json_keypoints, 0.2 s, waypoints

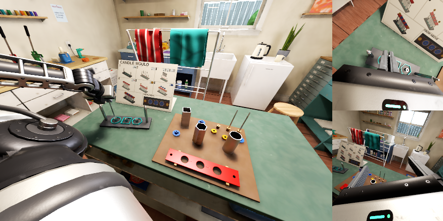R 394 -161 457, 74 66 -7, 63 -66 40, 110. L 279 596 155, 43 48 -76, 75 -66 0, 4. Base. Head 41 38. Camera 105 57 460, 60 52 -61, 66 -75 0
{"right": {"points": [304.6, -241.1, 465.8, 352.8, -118.2, 431.2, 434.8, -204.3, 483.7]}, "left": {"points": [227.9, 538.2, 246.1, 288.2, 588.5, 154.6, 270.3, 604.3, 154.6]}, "base": [0.0, 0.0, 0.000], "head": [0.719, 0.656]}

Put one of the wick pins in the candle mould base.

{"left": {"points": [227.6, 536.7, 240.2, 286.5, 588.2, 148.7, 271.5, 601.5, 148.7]}, "head": [0.717, 0.656]}
